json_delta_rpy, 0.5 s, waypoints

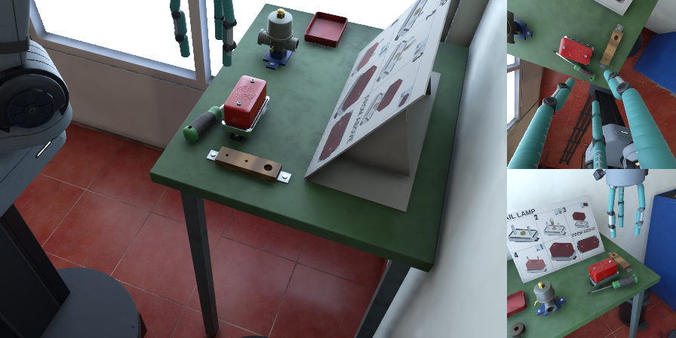R 358 338 223, -1 -1 -100, 89 -45 0, 70. Camera 660 -262 706, -22 60 -77, 93 36 1

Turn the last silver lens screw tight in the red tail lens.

{"done": true}
